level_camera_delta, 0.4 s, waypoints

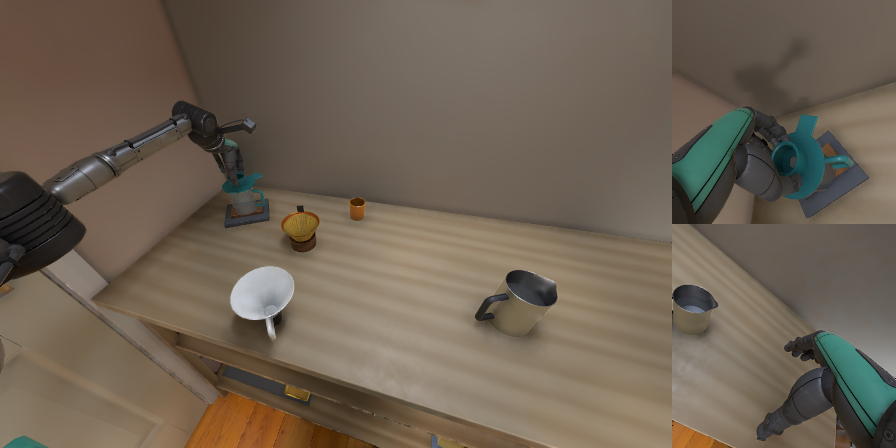R 498 247 92, 0 100 0, 26 0 96, 96, tips 15 -12 123, 21 106 124, 4 106 125, -13 107 122, -28 104 102. L -299 341 636, -2 100 1, 13 1 -99, 42, tips 15 -17 124, 21 -74 126, 4 -75 126, -12 -68 122, -27 -70 109. Base. Head 15 33. Camera 479, -2 64 77, 100 4 0

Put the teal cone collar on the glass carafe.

R500500500 L500501500500500500507t500503500i500496500m500496500r500496500l500496500 B500500500
